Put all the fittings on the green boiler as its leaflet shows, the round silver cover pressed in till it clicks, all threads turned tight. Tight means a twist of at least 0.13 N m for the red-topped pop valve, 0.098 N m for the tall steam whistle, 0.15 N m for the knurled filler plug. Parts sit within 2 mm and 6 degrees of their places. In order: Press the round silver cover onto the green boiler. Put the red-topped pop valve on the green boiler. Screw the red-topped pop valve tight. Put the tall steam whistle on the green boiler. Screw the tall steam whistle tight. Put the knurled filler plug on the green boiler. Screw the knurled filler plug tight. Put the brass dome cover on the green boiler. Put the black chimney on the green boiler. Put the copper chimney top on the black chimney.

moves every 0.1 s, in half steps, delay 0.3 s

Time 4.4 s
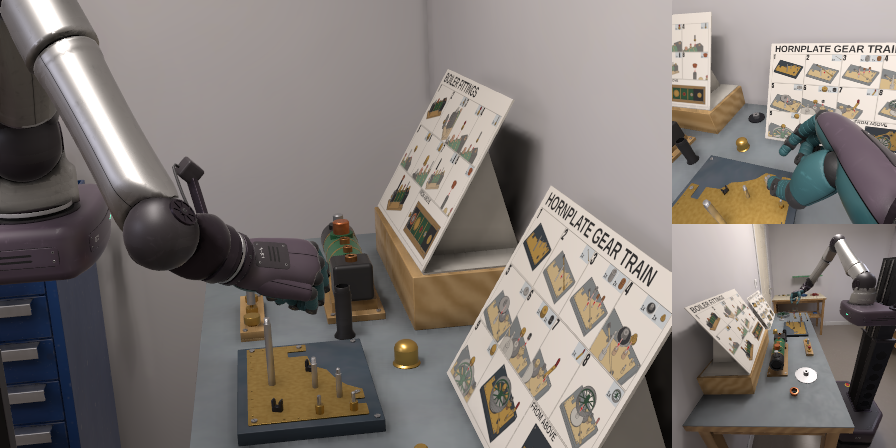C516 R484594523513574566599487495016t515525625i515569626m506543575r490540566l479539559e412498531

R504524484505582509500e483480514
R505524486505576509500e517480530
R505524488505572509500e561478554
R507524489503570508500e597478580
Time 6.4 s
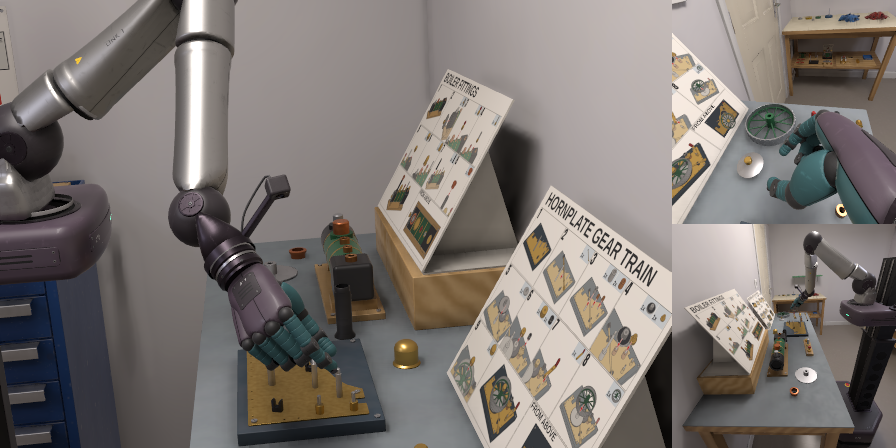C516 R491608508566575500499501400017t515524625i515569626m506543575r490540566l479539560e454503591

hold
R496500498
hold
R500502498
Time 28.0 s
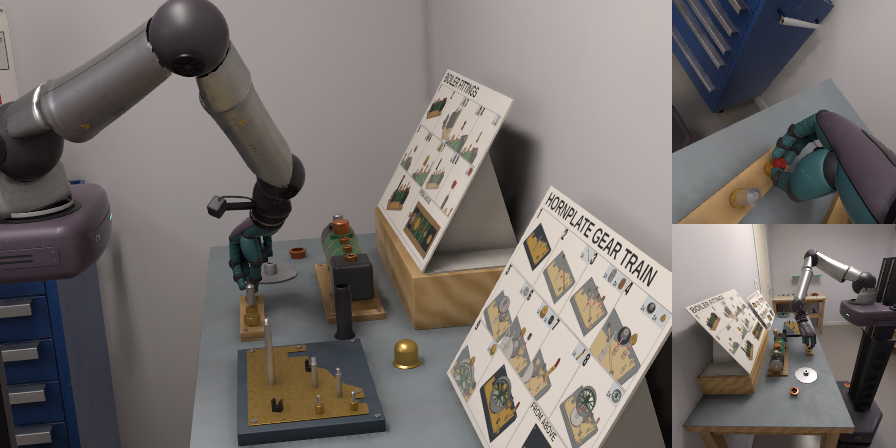C516 R456629637500600500448500585009t515536623i524559625m506561625r490540562l479539556e453518554

R570444527500422500500m500493497r500501497l500501498
R581438532500402500500
R585434532500388500500
R583434532498382500500r500501498l500501499
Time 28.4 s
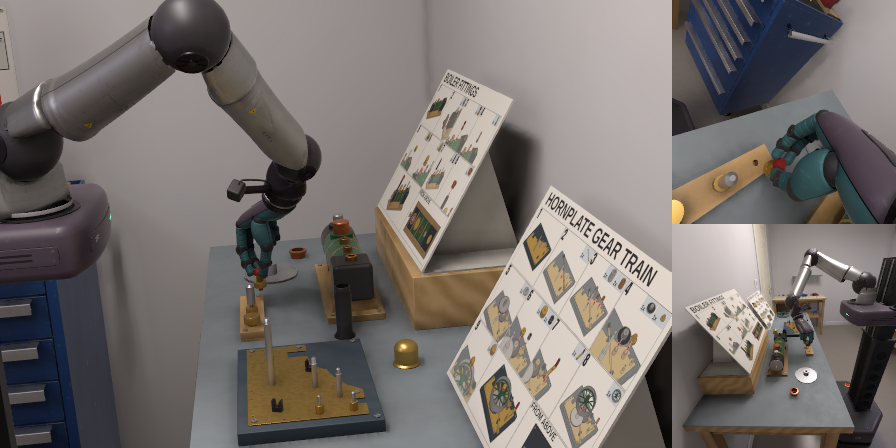C516 R462622639500600500433500574009t515535624i524559625m506560625r490540559l479539554e453517556

R581436532498380500500
R583438534498380500500
R583442534498390500500r499502499l500501499
R579450532498402500500
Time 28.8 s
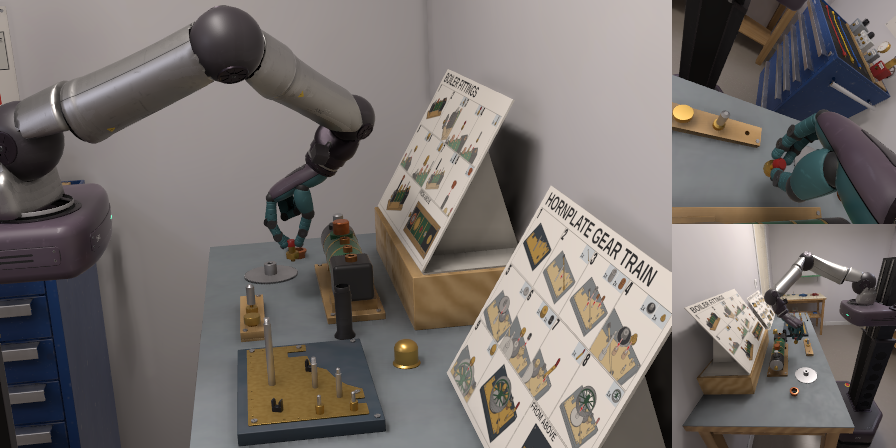C516 R477611644500600501402500518009t515535624i524559625m506560625r490541557l478541552e462522572

R566468526498426500500
R550486519498446500500
R531498509498470498500
hold
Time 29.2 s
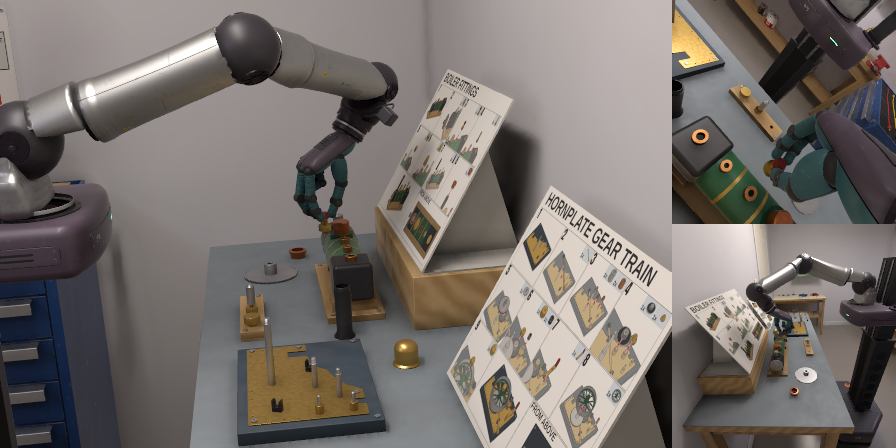C516 R491602650499600500410499456009t515535624i524559625m506560625r490543556l478542551e466526594

R502500498500496498500
hold
hold
R504504500498500500500
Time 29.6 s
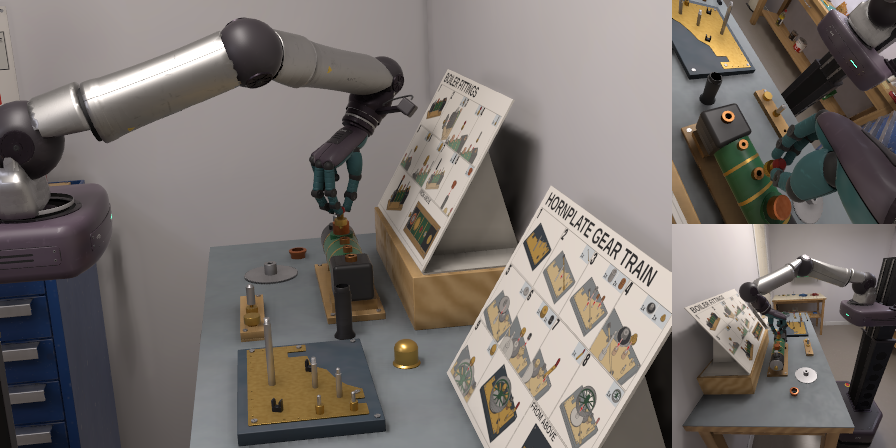C516 R497601652499600499420499440009t515535624i524559625m506560625r490543556l478542551e466528603

R508510499
R508516499496500500500
R504518498
R500520498498500500500
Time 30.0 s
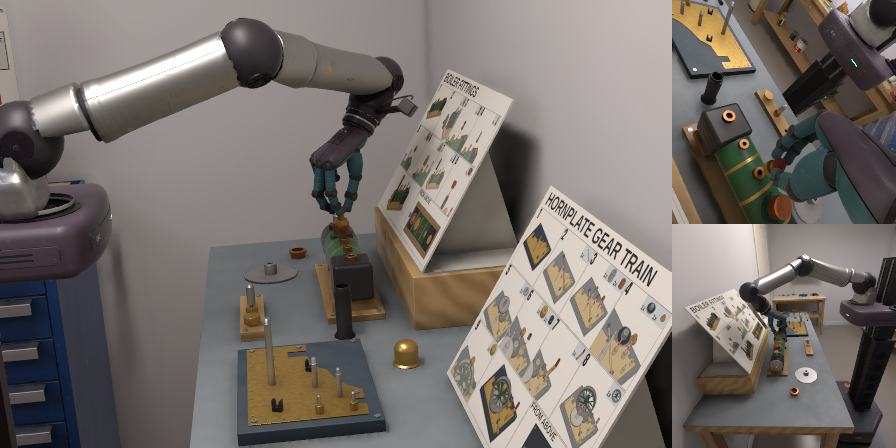C516 R497601652499600499420499440009t515535624i524559625m506560625r490543556l478542551e466529604

R498520498
R498514498
hold
hold
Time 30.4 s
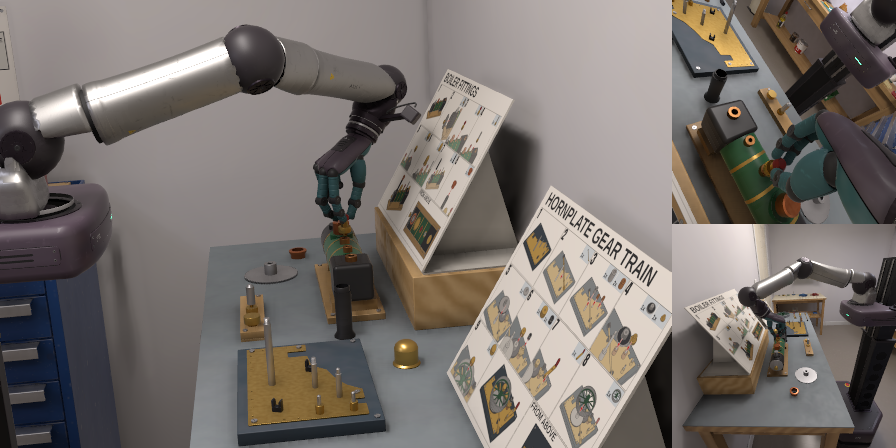C516 R498605652499600497420498440009t515535624i524559625m506560625r490543556l478542551e466531606

R498502498500548500500
R498502496500596500500e513522449
R499502494502634500500
R499500494502646500500
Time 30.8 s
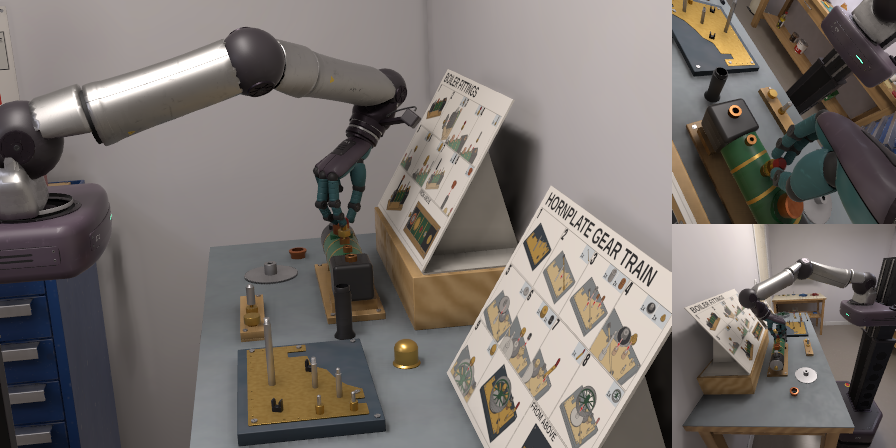C516 R498606652499600497419498441009t515536624i524559625m506561625r490543556l478542551e467532606

R499500494502648500500t502512496i498492497
R496500496502650502500
R496500496502650502500
R496500496502650500500
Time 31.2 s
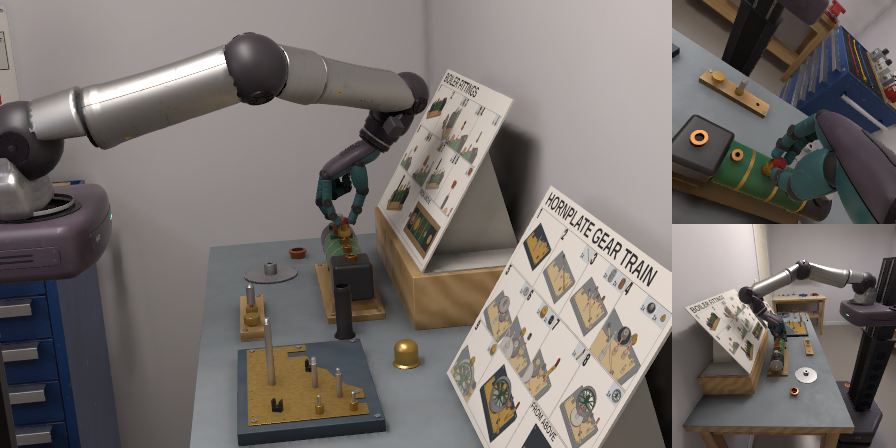C516 R498606651499600498401499512009t515536624i524559625m506561625r490543556l478542551e468533594

R494500497502650500500
R494500497502650500500
R494500499502648500500
R494500499502644500500
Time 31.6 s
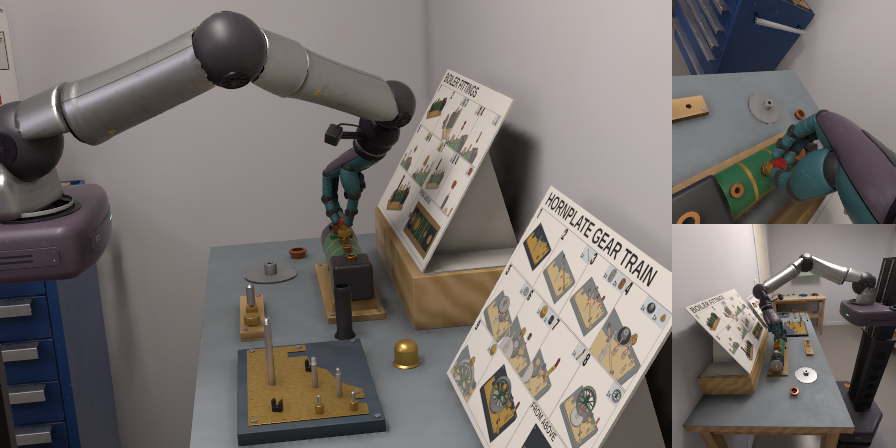C516 R498606651498600500446499584009t516535624i524559625m506560624r490543556l478542551e463524572

R494500501502628498500
R494500499502610498500
R494502499500596498500
R496500500500582498500
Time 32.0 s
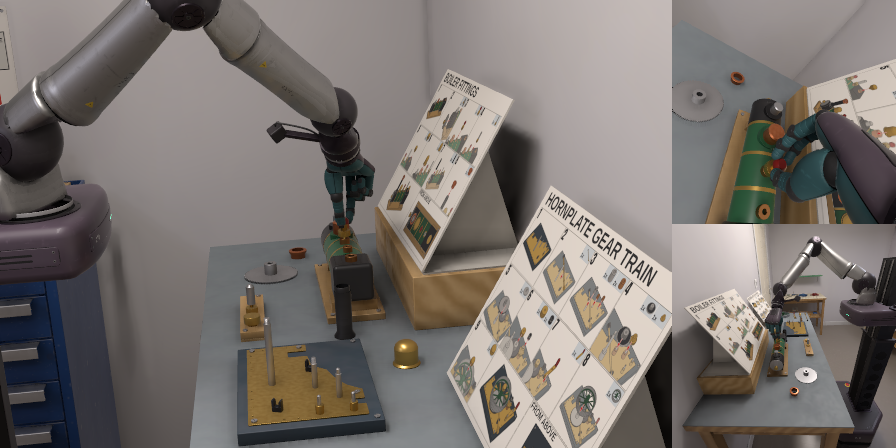C516 R497606651498600502530499595009t515535624i524558625m506560624r490543556l478542551e450504567

R496500500498570498500
R496500500498562500500
R496500500498558500500
R496500500498556500500
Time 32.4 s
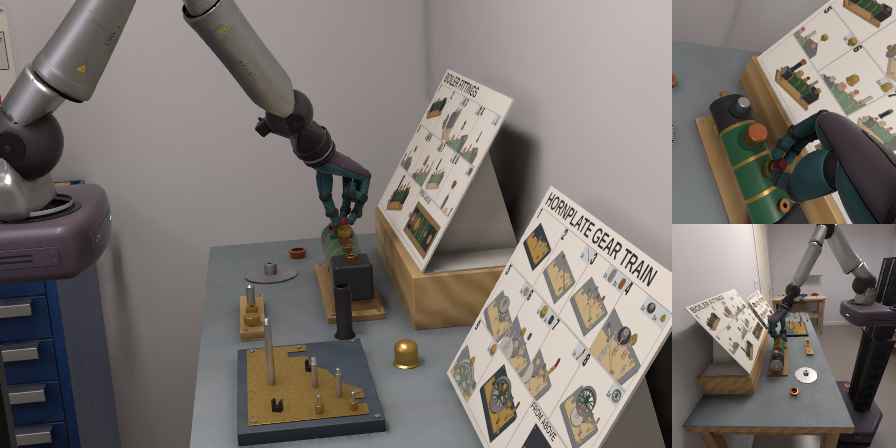C516 R497606651500600503576498565009t515535624i524558625m506560624r490543556l478542551e439487589

R496502500498556500500
R496502500498554500500
R496502500498554500500
R496502500498552500500
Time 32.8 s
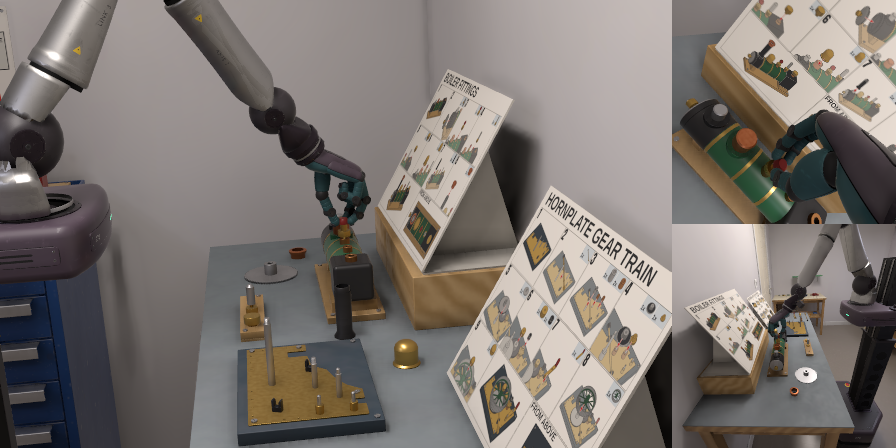C516 R497606652501600503594498534009t515535624i524558625m506560624r490543556l478542551e428482614

R496500500498552500500
R498500502498554500500e389604652
R498502502498568500500
R498500502498582500500
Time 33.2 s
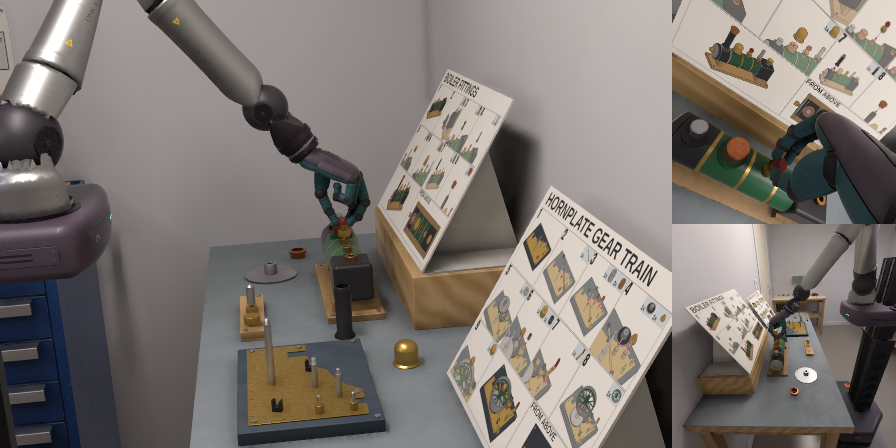C516 R497606652502600502600498502009t516535624i524558625m506560624r490543556l478542551e413487640

R498500504498594500500
R500500504498612500500
R500500502498630500500
R500500502498642500500
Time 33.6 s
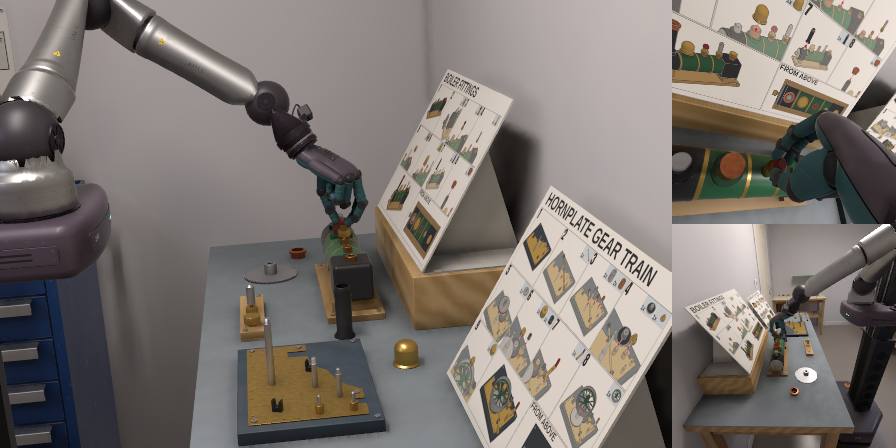C516 R497606652502600502592499461009t516535624i524558625m506560624r490543556l478542551e395508666

R500500502498646502500
R500500500498648502500
R500502500498648504500e654538463
R500502498500648504500
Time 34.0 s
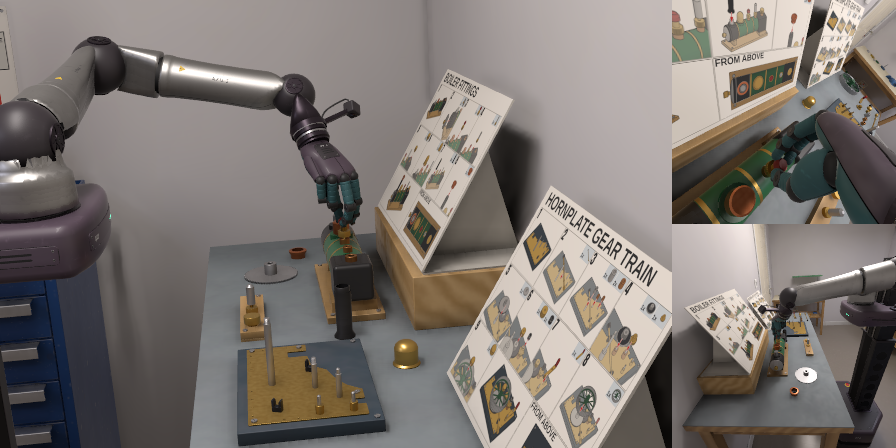C516 R498606652503600500539499408009t514535624i524557625m506561625r490543556l478542551e393537677

R500502498502646504500e660480425
R498500496502646504500
R498498498502638504500e621454413
R498498498502598504500
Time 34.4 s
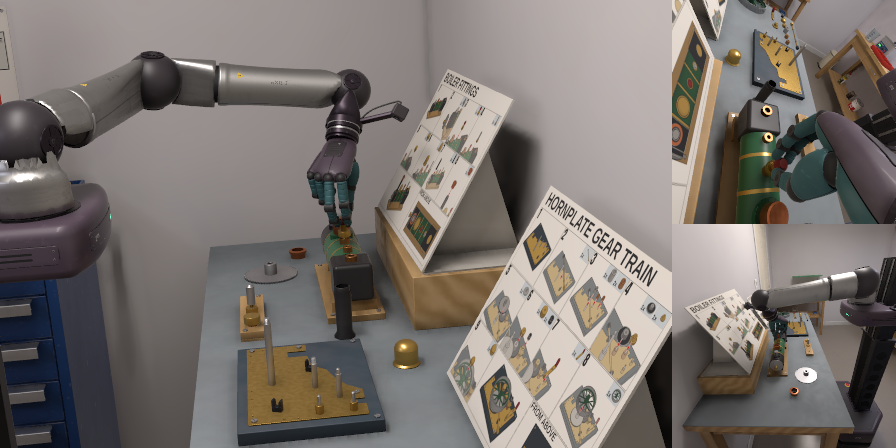C516 R498606652502600497454498411009t514536624i524557625m506561625r490543556l478542551e417545672

Rt504512496i498494498
R498498502502516502500
hold
hold
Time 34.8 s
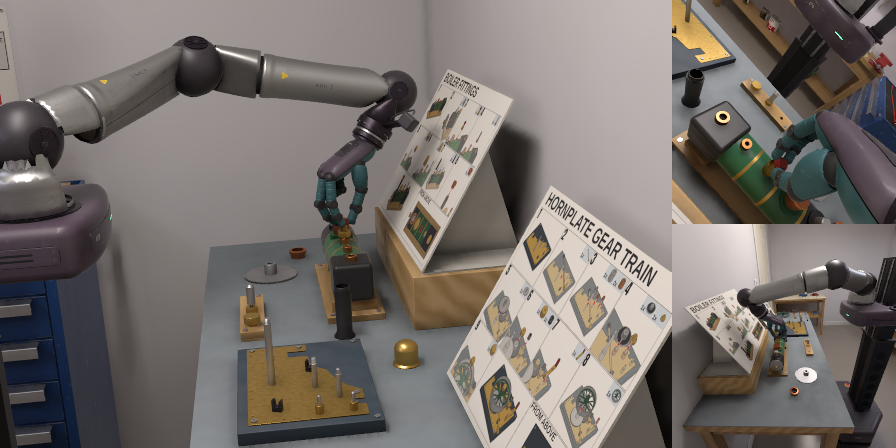C516 R498606651499600497407498464009t514536624i524558625m506562625r490543556l478542551e438538659

hold
R496500500502500500500t502509497i498494498m500493497
R496500500502494500500t501503499i499498499m500498499
R496498502504452498500t500499500i500501500m500501500
R496496502506404499500t500497500i500503500m500503500
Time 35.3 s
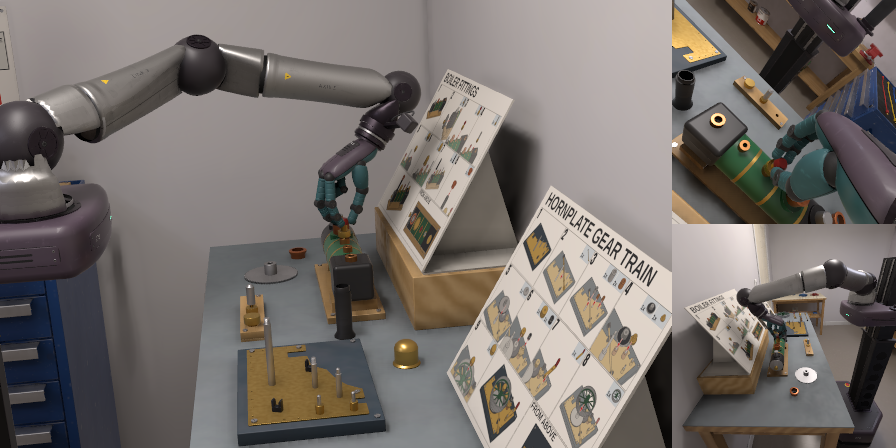C516 R498606651499600497405498468009t516536624i524559625m506562625r490543556l478542551e439537657

R494496503506368499500t500495500i500505500m500505500
R492496501502356500500
R492496501498354502500m500502500e370474558
R492494499498354502500t500498500i500502500m500499500r500499502l500499501e363466547
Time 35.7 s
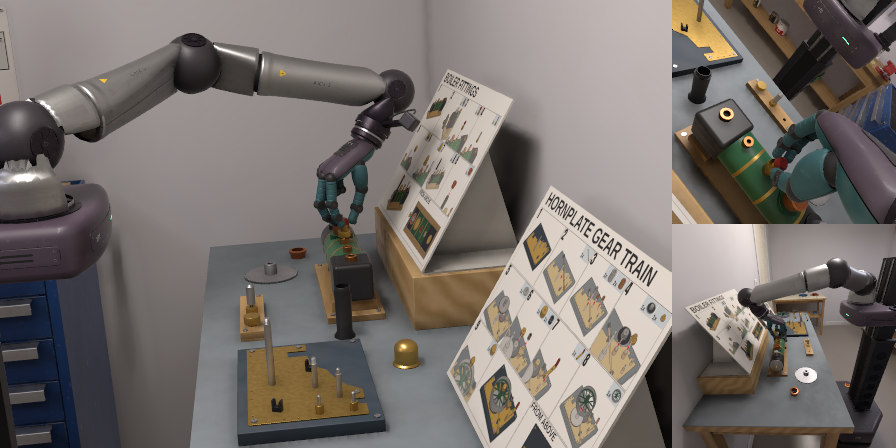C516 R499606651500600499415500448013t516535624i524561625m506564625r490543556l478542551e435536660

R492496499496352500500t500497500r500498506l501498505
R492496497498352500500r500499504l500499503
R492498497498352500500t500498501m501500500r501497504l501498505
R494498495498354500500r500498504l501499504
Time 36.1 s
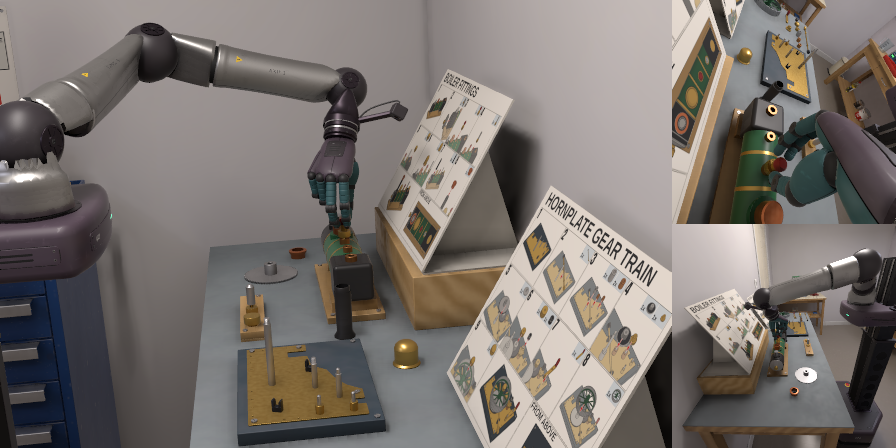C516 R498606652500600501483501401020t516530624i524565625m506567625r490543556l478542551e415531671

R494500495498354498500
R492500495498358498500r500500502
R492500497498380498500r500500502l500500501
R494496499500404496500l500500501
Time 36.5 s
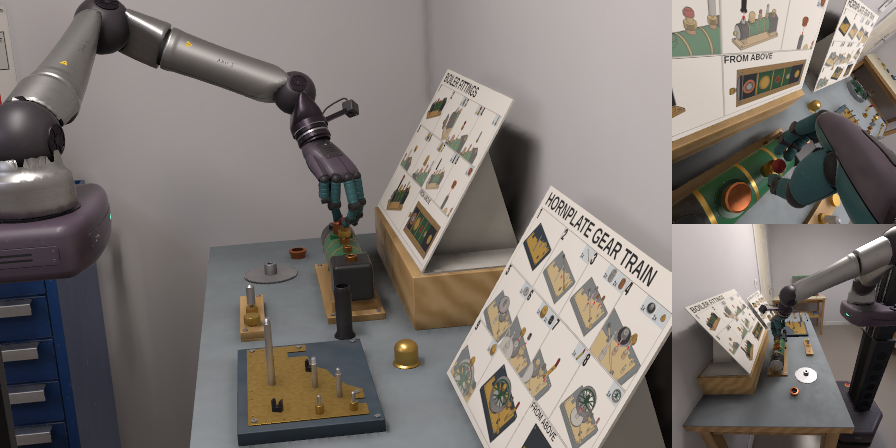C516 R498606652499600501565502424023t515528624i524566625m506566625r490539562l479539557e398517670

R496496502500420498500r500501501
R496496500502428498500r500501501
R496496500502432500500
R498496500502436498500
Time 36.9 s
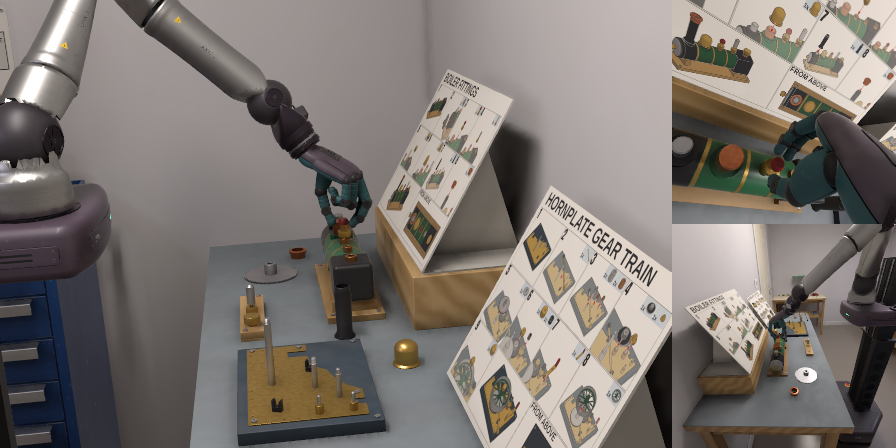C516 R497606651499600500599501487023t515528625i524566625m507566625r490539565l479539559e406493651

R498494500502438500500
R498494500502438500500
R500494498502438500500
R500496498502436500500
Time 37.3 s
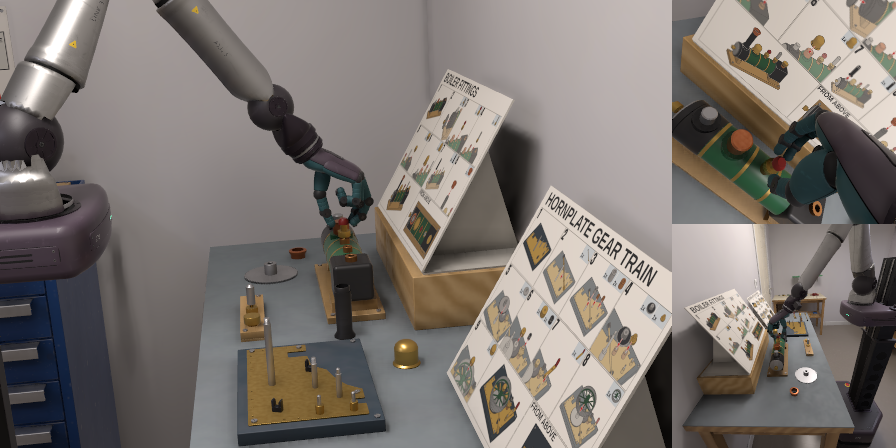C516 R497607651499600499596501527023t515528625i524566625m507566625r490540566l479539559e422483626

R500496498502434500500
R502494498502432500500e570562338
R502494496502430498500
R500496498502412500500e569608350
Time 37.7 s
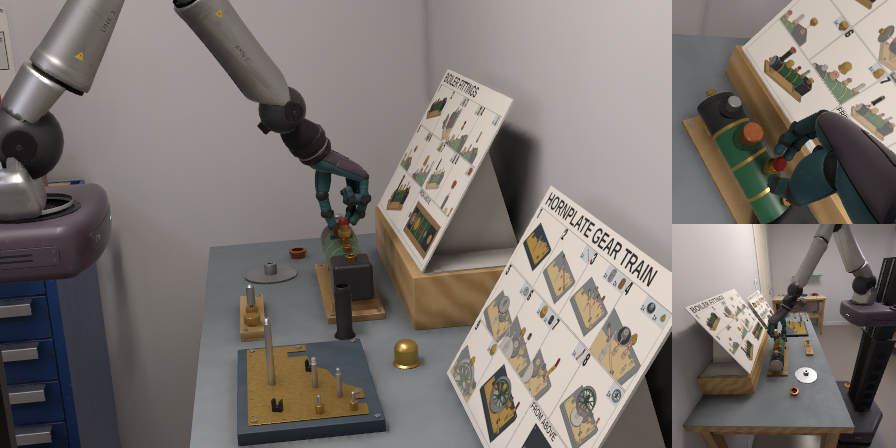C516 R497607651499600499580501560023t515528625i524566625m507566625r490540566l479539559e435484600

R500496498502388500500
R504494496504368500500
R507494495504358500500
R504496496504354502500
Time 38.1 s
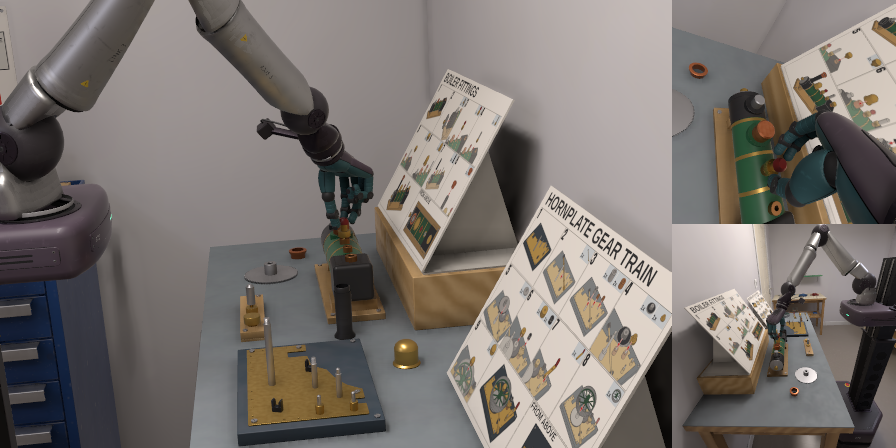C516 R497607651500600498548501588023t515528625i524566625m507566625r490540566l479539559e446496574

R500498498502354502500
R498498500500354502500
R498498500500354502500
R498498500500354502500
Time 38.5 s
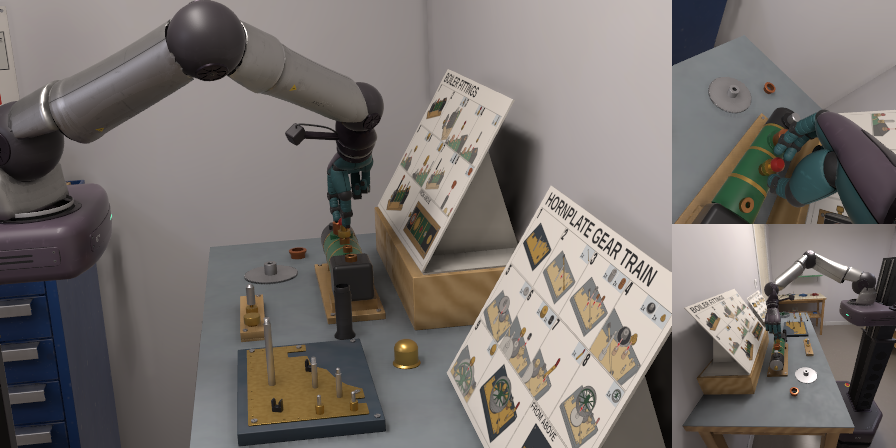C516 R498606651501600499470501595023t515528625i524566625m507566625r490540566l479539559e459522561

R498500502498354502500
R496500502498354502500
R496500502498354502500t500503500i500498500m500498500
R496500500498386502500t500505500i500496500m500496500e496504582
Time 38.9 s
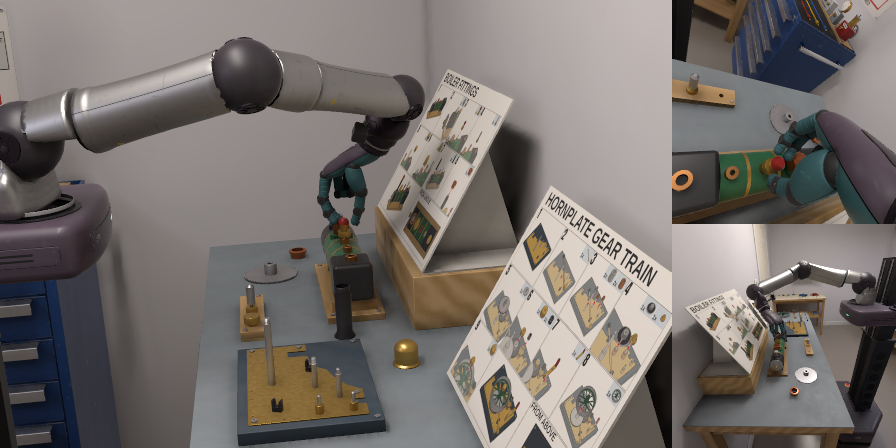C516 R498606651501600501408501539023t515528625i524566625m507566625r490540566l479539559e467534580

R496498498496428502500t500505500i500496500m500496500
Rt500505500i500495500m500496500
R496498496498488500500t499505500i500501500m500496500
Rt499505500i500502500m500501500
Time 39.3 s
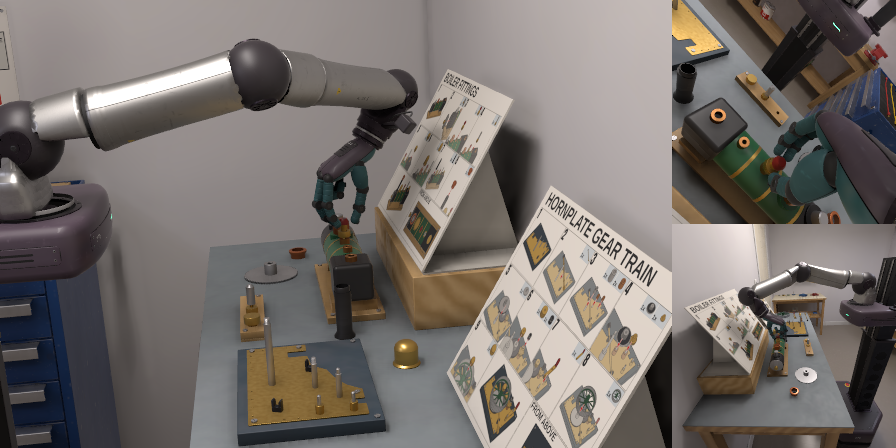C516 R498607652500600501409501459019t515530625i524564625m507564625r490540566l479539559e468536599

Rt500504498i500497499m500498499
Rt501509497i499493499m499496498r500500497l500500498
R498498498500502500500t501510496i499493498m499494498l501500497
R498498498500534500500t501510497r500500497
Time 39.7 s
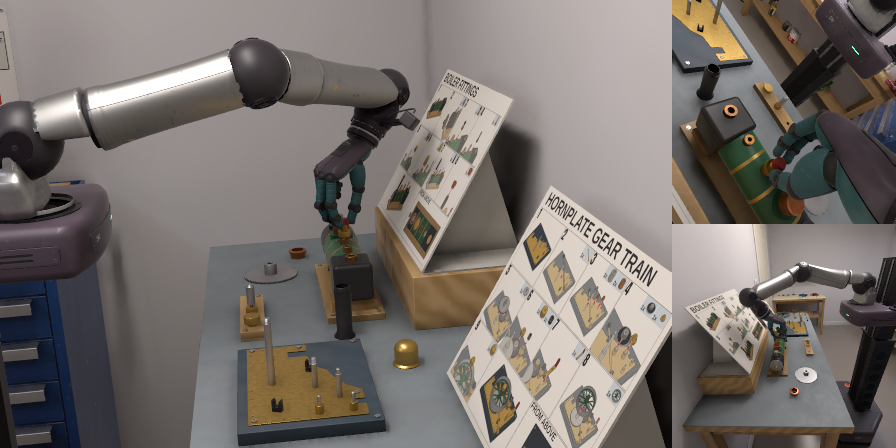C516 R498606652500600500416500446013t515534625i524563625m507562625r490540566l479539559e468536601

R498498496500582500500t501511497r500500497l501501498
R498498496500622500500r500500497l500500498e507510422
R499498494500640500500i499494499r500500497l500500498
R496498496502646500500t501512496m500495498r500500497l500500498
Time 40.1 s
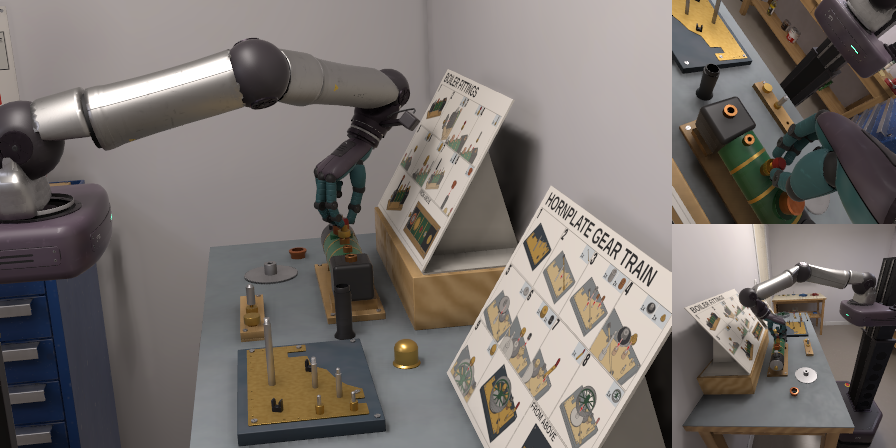C516 R498607652500600500413500450010t515535624i524561625m506560625r490540563l479539557e468536601

R496498496502646500500t502514495i499493498m500494498l500501498
R496498496502648500500t502515495i498492498r500501497l500501498e465458360
R496498498502646500500l500501498
R496496498502646500500
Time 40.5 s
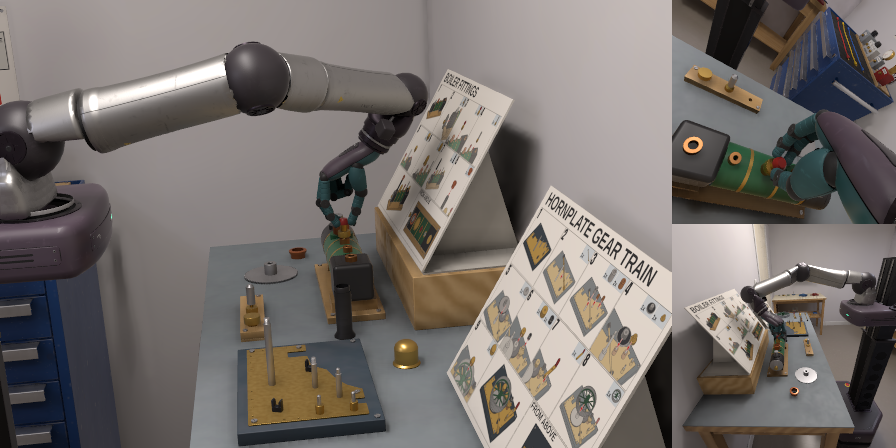C516 R498607651501600499403501524010t515535624i524561625m506560625r490540560l479540554e468535585

R496498498502646498500i499492497r499501499l500501499
R496498500502646498500t502513495i499493497m500495498
R494500499502646498500t502515495r500502499
R494500499502628498500
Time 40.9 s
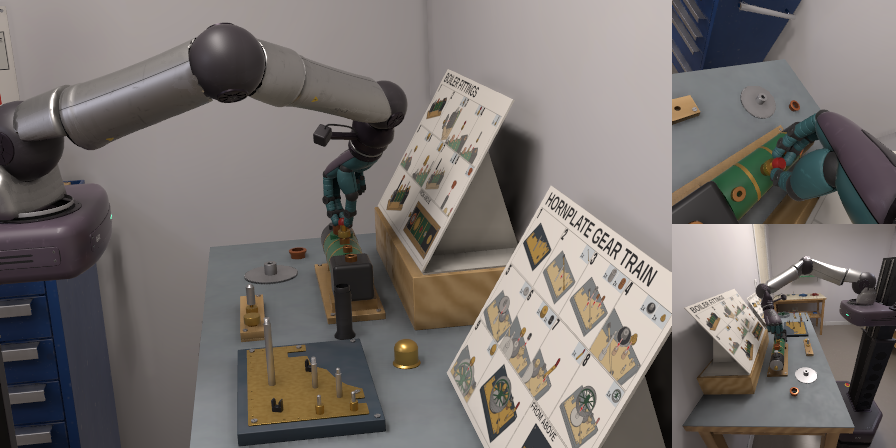C516 R498607651500600499456501590009t515535624i524560626m506560625r490541557l478541552e461526564

R496498500502604498500
R496498500500582498500t504515495m500494498
R498500500500572498500
R498498500500568498500
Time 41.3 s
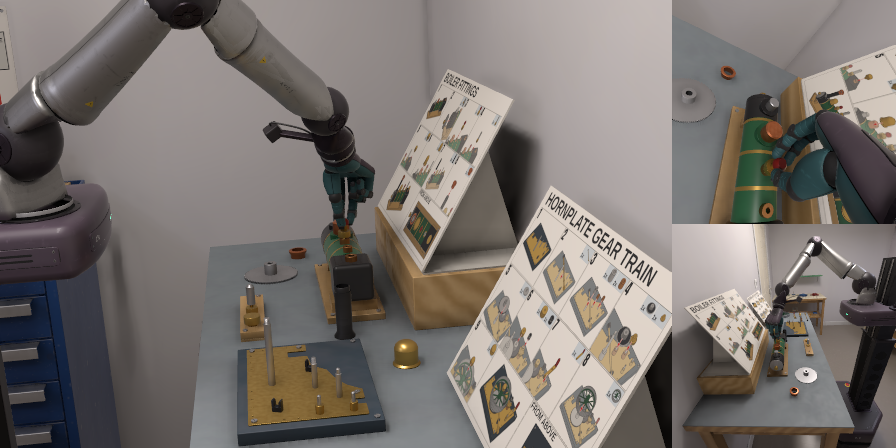C516 R497607651499600499538501592009t514535624i524559625m506560625r490543556l478542551e448500569

R498498500498564498500
R498498500498562500500
R498498502498560500500
R498498500498558500500
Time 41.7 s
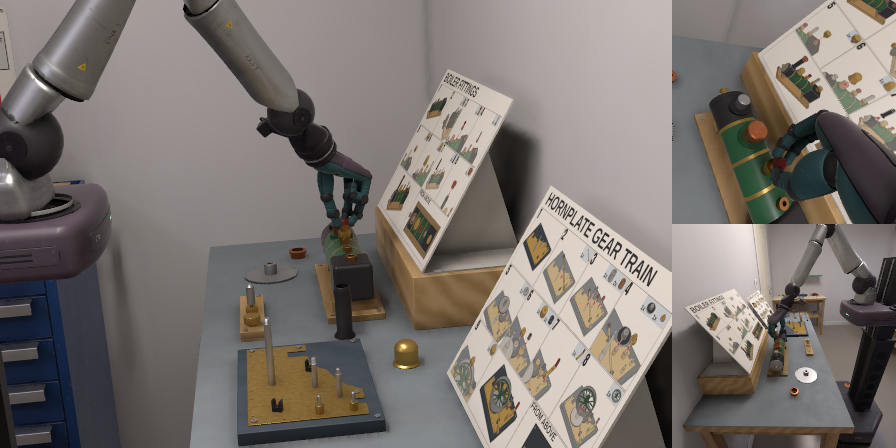C516 R497607651499600500576500565009t515535624i524560625m506560625r490543556l478542551e438486595

R498500500498560498500
R498500500498562500500
R498498502498566500500e397558657
R498498502498566500500e400572643
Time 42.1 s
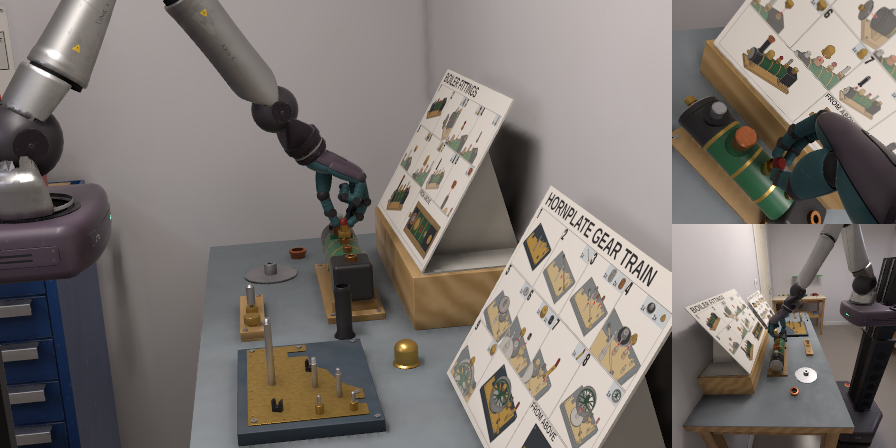C516 R497607651499600501595501533009t515535624i524560625m506559625r490543556l478542551e425483621

R498500502496576500500e400594641
R500498502496600500500
R500498502496624500500
R500498502496640498500
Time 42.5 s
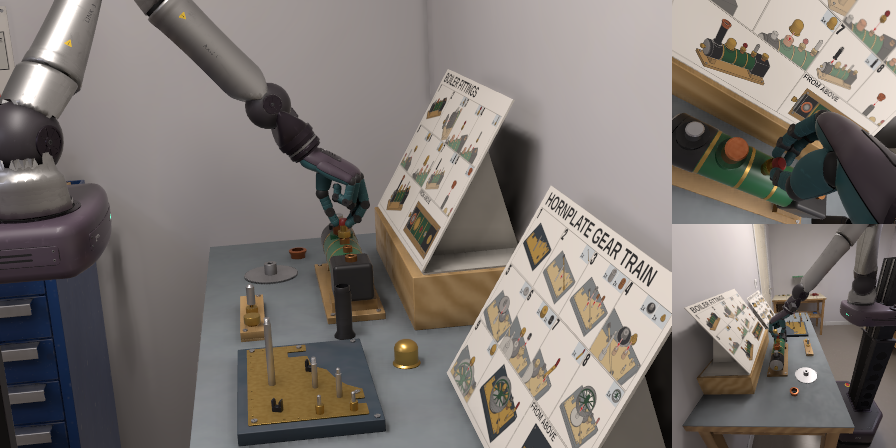C516 R497607651499600501600501494009t516535624i524560625m506559625r490543556l478542551e410490646

R500498502496644500500
R502498502498646500500
R502498500498646502500
R502500498498646502500
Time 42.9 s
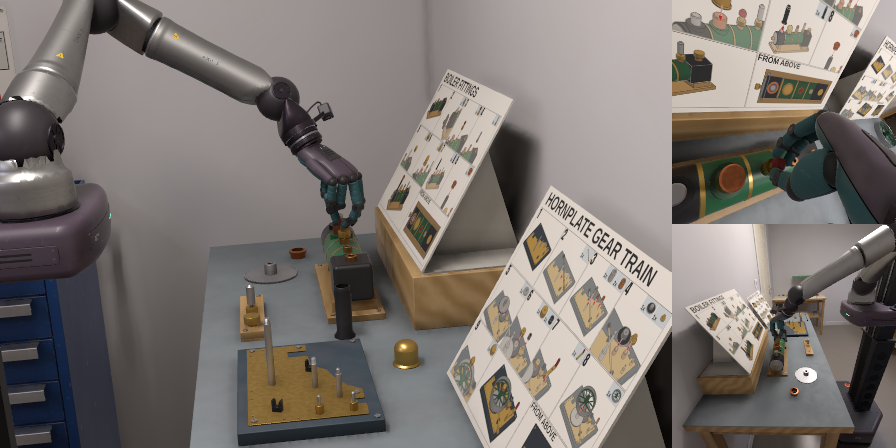C516 R497607652500600501575501434009t516535624i524560625m506559625r490543556l478542551e396514669

R500500498500646502500
R500500498500646502500i498492498
R500498496502646504500
R500498496502646504500e621518431
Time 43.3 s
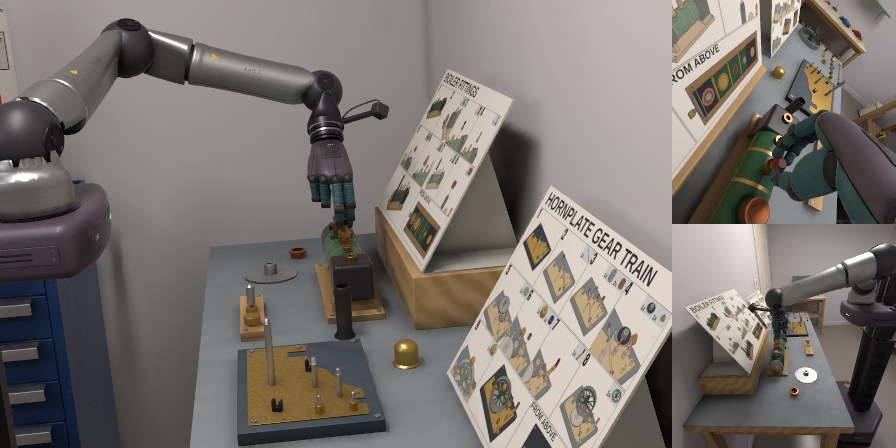C516 R498607652501600501497501400009t515536624i524560625m506560625r490543556l478542551e410531672

R498498496502628504500
R498498496502582504500
hold
R496498498502510502500
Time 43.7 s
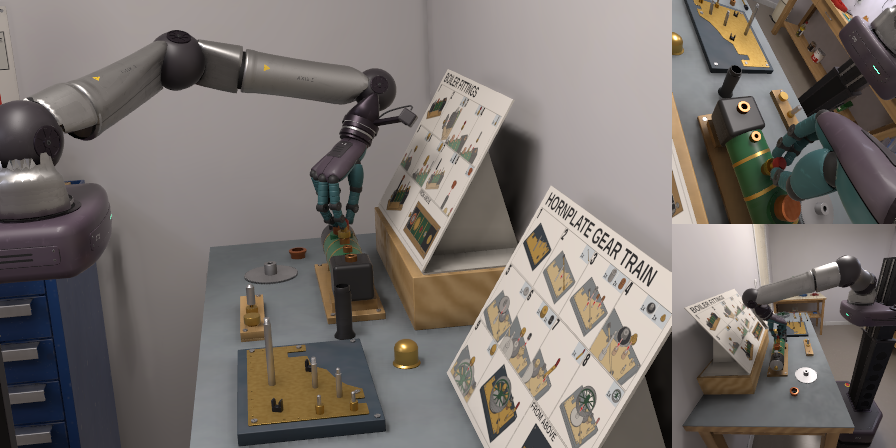C516 R498607652502600500421501438009t515536624i524560626m506560625r490543556l478542551e432536662

hold
Rt502510497i498493498m501496498
Rt501506499i499496499m500498499
R498498498502502500500t500501500i500499500m500499500
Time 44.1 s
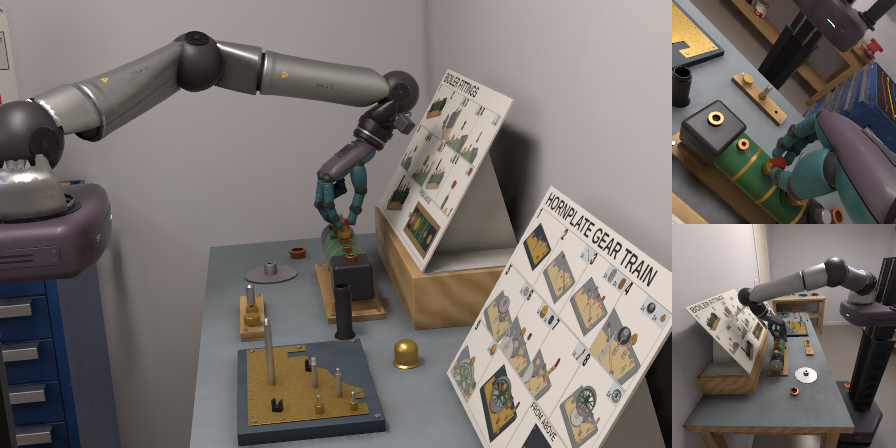C516 R498607652500600499405500470009t515536624i524560626m506560625r490543556l478542551e438536658

R498498498500484500500t500499500i500502500m499502500
R498498500500438500500t500497500i500504500m500504500
R496496500500394498500t500494500i500506500m500506500r500499501l500499501e433506550
R494496501500366500500t500494500m501506500r500499502l500500503
R494496499500358500500i500502500m501503500r500498506l500499504
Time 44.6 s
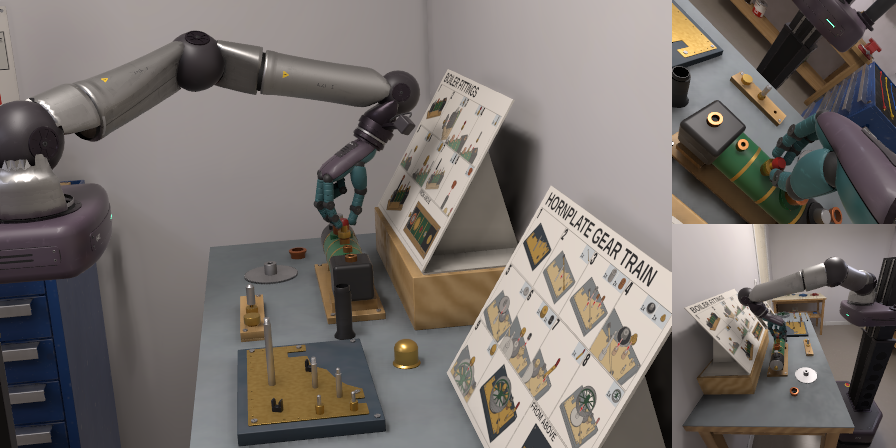C516 R498607652500600500405500469012t515534625i524562626m506561625r490543556l478542551e438536657

R496496500498356500500r500499504
R496496498498356500500m500499500r500497504l501498505e367462543
R494496497498354498500r500498503l501498503
R494496497498354498500r500499503l501499503
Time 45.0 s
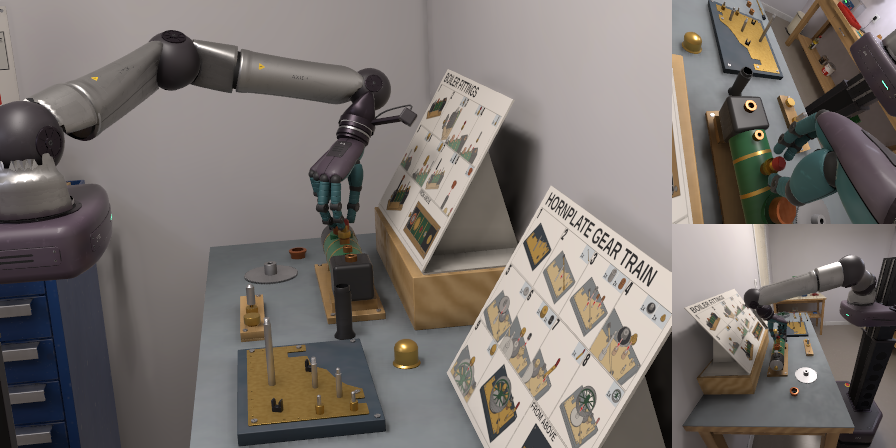C516 R498607652500600501447501416024t515528625i524567626m506567625r490541559l478541554e425535667

R494496495498354498500
R494496495498356498500l500500501
R495498493500356498500r500501501l500500501
R494500495500366498500
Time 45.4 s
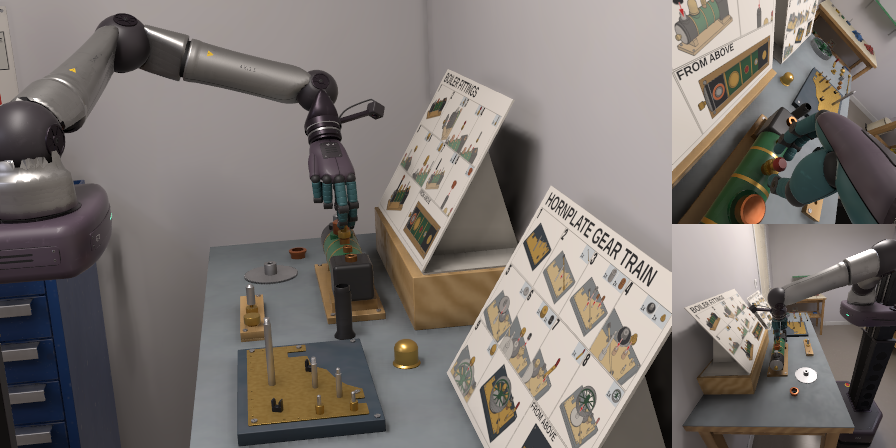C516 R498606652499600501529501404024t515528625i524567626m506567625r490539564l479539558e403526673

R496498496500386496500r500501501
R496498498500408496500
R496496500502420498500
R496496500502426498500
